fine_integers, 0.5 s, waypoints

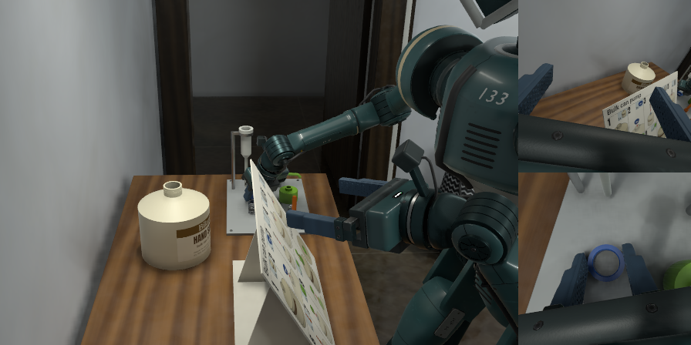R 334 -597 22, 16 -52 -84, -95 -31 1, 40. L 440 195 437, 60 -78 -19, -80 -60 -2, 110. Base. Camera 694 850 821, -22 -87 -44, -97 24 1
33401,-59699,2241,22049,-16024,6434,3978,44018,19492,43675,18482,-9371,15380,11000,0,0,0

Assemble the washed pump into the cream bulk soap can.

41678,-51921,14225,25654,-11438,7385,3374,44015,19496,43679,18481,-9371,15381,11000,1,2,0
